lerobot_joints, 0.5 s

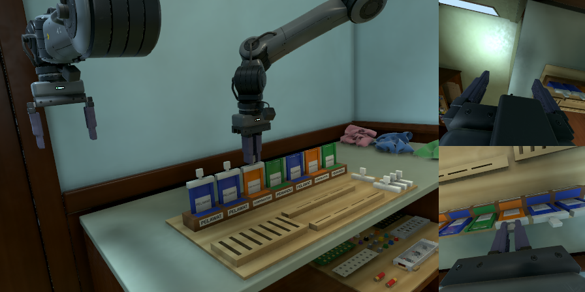R joints 39 28 -74 78 -61 -41 122, 421 -150 140, 7 0 -100, 0 100 0, 16. L joints 16 1 3 83 3 -100 -5, 526 276 259, 0 0 -100, 0 -100 0, 94. Torso joints 693. Base. Camera -225 380 349, 82 -54 -20, -56 -82 -9
{"right_j1.pos": 39.2, "right_j2.pos": 28.3, "right_j3.pos": -74.2, "right_j4.pos": 78.0, "right_j5.pos": -61.3, "right_j6.pos": -41.3, "right_j7.pos": 121.8, "right_grip.pos": 17, "left_j1.pos": 16.3, "left_j2.pos": 1.2, "left_j3.pos": 2.7, "left_j4.pos": 83.2, "left_j5.pos": 2.5, "left_j6.pos": -99.5, "left_j7.pos": -5.4, "left_grip.pos": 100, "t1.pos": 692.6, "forward.pos": 0.0, "left.pos": 0.0, "turn_left.pos": 0.0}

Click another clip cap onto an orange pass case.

{"right_j1.pos": 39.4, "right_j2.pos": 29.0, "right_j3.pos": -73.5, "right_j4.pos": 80.1, "right_j5.pos": -63.1, "right_j6.pos": -42.1, "right_j7.pos": 123.5, "right_grip.pos": 0, "left_j1.pos": 16.3, "left_j2.pos": 1.2, "left_j3.pos": 2.7, "left_j4.pos": 83.2, "left_j5.pos": 2.5, "left_j6.pos": -99.6, "left_j7.pos": -5.4, "left_grip.pos": 100, "t1.pos": 692.2, "forward.pos": 0.0, "left.pos": 0.1, "turn_left.pos": 0.0}
